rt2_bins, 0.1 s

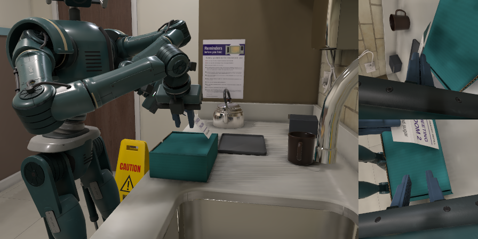R 460 -154 154, -2 58 -82, 100 4 1, 28. L 431 -51 169, 80 25 -55, -56 -2 -83, 0. Base. Camera 685 -973 336, -28 94 -20, 96 28 0

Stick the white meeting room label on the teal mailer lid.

0 128 128 128 128 128 128 190 125 123 128 128 126 128 254 128 128 128
